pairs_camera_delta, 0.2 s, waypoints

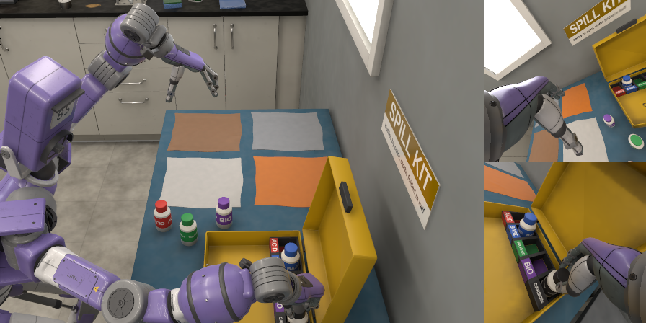R 129 332 1085, 0 78 62, 81 -36 45, 25, tips 15 25 125, 24 65 126, 6 65 125, -10 44 55. L -129 -170 1225, 0 78 62, -96 17 -21, 96, tips 15 12 123, 21 -106 124, 4 -106 125, -13 -107 122. Base. Camera 1838, 0 -78 -62

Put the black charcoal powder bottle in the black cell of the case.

R: position x=+0 y=+5 z=+4 grip=-15 thumb thumb_x=+2 thumb_y=+23 thumb_z=-6 index index_x=-2 index_y=-14 index_z=-4 middle middle_x=-1 middle_y=-8 middle_z=-2 ring ring_x=+0 ring_y=+0 ring_z=+0 | L: position x=+0 y=+0 z=+0
